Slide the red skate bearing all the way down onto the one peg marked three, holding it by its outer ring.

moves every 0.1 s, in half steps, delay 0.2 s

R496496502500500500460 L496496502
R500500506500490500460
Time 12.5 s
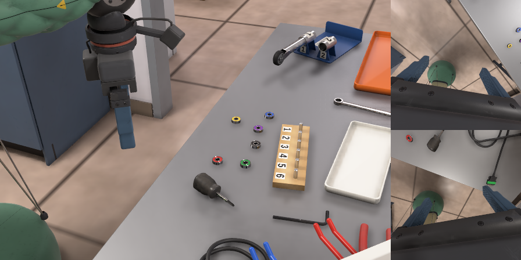C535 R467605407500600500517500401110e349555359 L491591554500600500517500401110e419553658

R508506515500474500460
R521518531500464500460 L497498503
R534530546500460500460
R547540559500458500500
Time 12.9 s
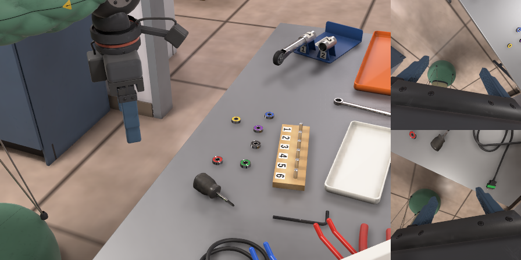C535 R469606409500600500528500404072e351554360 L491591554500600500517500401110e419553658

R551544566501458498500
R553546567500460497500
R554546569500460497500
R554546569501460498500 L497496500
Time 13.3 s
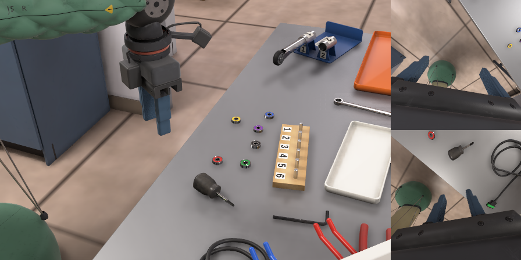C535 R479615421499600500555500416043e362544367 L491591555500600500517500401110e419553658

R556548570501460498500
R554552566501460498500
R550556562501460498500
R543558554501460498500 L496496502
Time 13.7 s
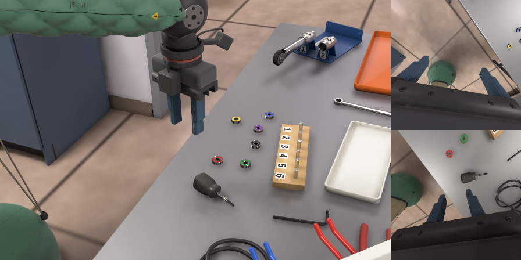C535 R490626435500600500576500435043e379537377 L491591554500600500517500401110e419553657

R534556546501458498500
R525550532500458497500
R517542523500460497500
R510532516501470498500
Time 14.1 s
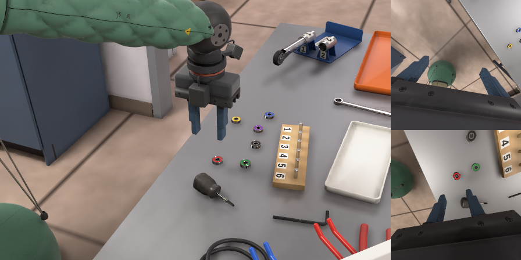C535 R499638445499600500592501460043e394537386 L491591554500600500517500401110e419553657

R506520511501484498500
R502510507500494500500
hold
hold
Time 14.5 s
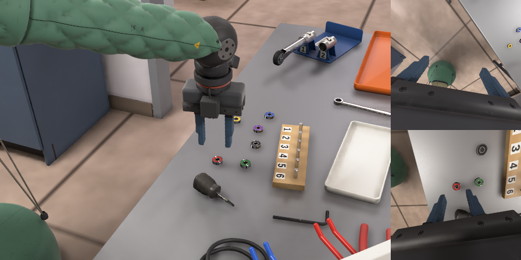C535 R502645448500600500597500477043e399541389 L491591554500600500517500401110e419553658

hold
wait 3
R496492502
R494492500
hold
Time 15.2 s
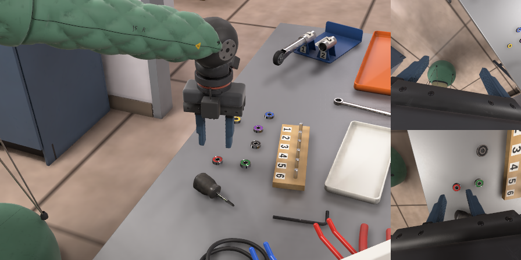C535 R502646448500600500597500477043e400541389 L491591554500600500517500401110e419553657

hold
hold
R500508503
R502520504
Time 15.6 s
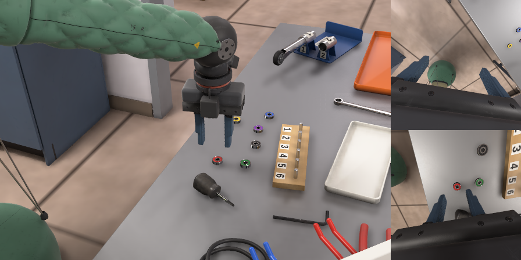C535 R502645448500600500597500477043e399541389 L491591554500600500517500401110e419553657

R503530503
R503534503
R499532502498500499500
R496526502
